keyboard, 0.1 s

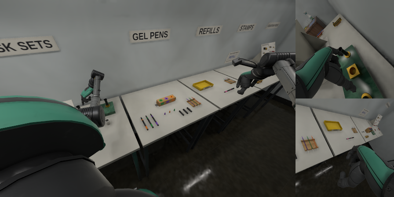R 486 313 446, 0 100 -1, 50 0 87, 26, tips 16 19 107, 16 76 108, 6 43 75, -10 40 66, -22 39 60. L -427 472 559, 0 100 0, 91 -1 41, 72, tips 15 12 123, 15 -106 124, 6 -43 74, -10 -40 66, -21 -39 59. Base. Head 35 38. Camera 581, -1 63 78, 100 2 0

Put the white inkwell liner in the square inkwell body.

L> d2 r15 s2 i3 e1 j4 x16 thumb 0 -5 0 index 0 5 0
